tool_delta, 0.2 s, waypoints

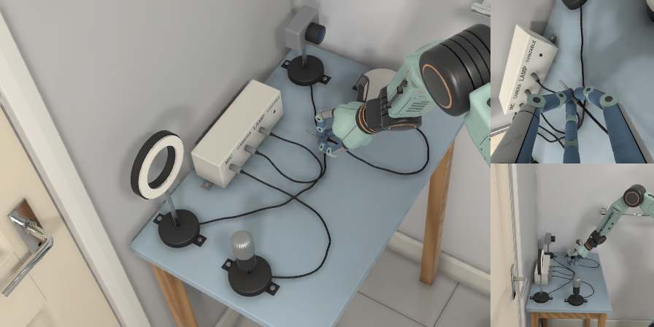R 7 1327 1065, -55 74 39, 61 68 -42, 7, tips 0 -8 145, 12 5 146, -12 5 146. Base. Camera 1380, -10 79 60, 99 12 0

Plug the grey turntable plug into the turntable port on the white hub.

R508476521504499499493t500503498i488497495m512497494 B500500500
